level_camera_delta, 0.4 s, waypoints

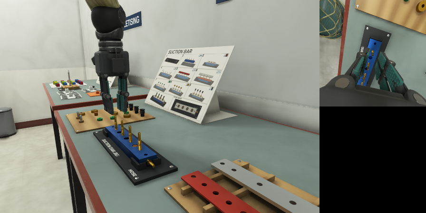R -129 136 584, 0 100 0, 86 0 51, 26. Camera 1019, -1 24 97, 100 2 0

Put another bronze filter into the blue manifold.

R418502643500500500500
